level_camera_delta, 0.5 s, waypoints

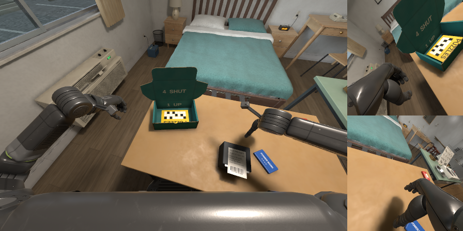R 394 510 273, 0 100 0, 79 0 61, 89, tips 15 -6 125, 20 96 127, 4 99 125, -13 100 122, -28 100 105. L -249 447 322, -1 100 1, -26 1 -97, 26, tips 15 -27 124, 21 -68 125, 4 -67 125, -12 -68 121, -27 -70 109. Base. Head 0 54. Camera 1410, 0 82 57, 100 0 0

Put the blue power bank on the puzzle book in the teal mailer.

R575536396500537500501t500500500i500504498m500500500r500501500l500500500 L500500500500500500499t500499500m500500500r500500500l500500500
